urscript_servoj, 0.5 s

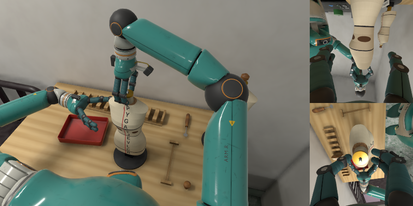R joints 134 25 -72 71 120 -102 -98, 384 98 368, 0 1 -100, -100 3 0, 47, tips 0 -32 145, 12 31 147, -12 31 147. L joints 29 81 -21 108 -9 63 -4, 381 195 245, -4 -100 0, 100 -4 1, 126, tips 0 75 145, 12 -74 147, -12 -74 147. Torso joints 467. Base. Camera -83 -126 834, 69 19 -70, 31 -95 5
servoj([2.3427, 0.4450, -1.2569, 1.2400, 2.0998, -1.7867, -1.7154]) # right
rq_move(160) # right
set_thumb([0.000, -0.032, 0.145]) # right
set_index([0.012, 0.031, 0.147]) # right
set_middle([-0.012, 0.031, 0.147]) # right
servoj([0.4977, 1.4073, -0.3693, 1.8809, -0.1566, 1.1036, -0.0624]) # left
rq_move(0) # left
set_thumb([0.000, 0.075, 0.145]) # left
set_index([0.012, -0.074, 0.147]) # left
set_middle([-0.012, -0.074, 0.147]) # left
set_torso([0.467])
set_base([0.000, 0.000, 0.0000])

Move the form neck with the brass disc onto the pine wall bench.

servoj([2.3365, 0.4463, -1.2571, 1.2488, 2.0963, -1.7809, -1.7119]) # right
rq_move(176) # right
set_thumb([0.000, -0.029, 0.146]) # right
set_index([0.012, 0.027, 0.147]) # right
set_middle([-0.012, 0.027, 0.147]) # right
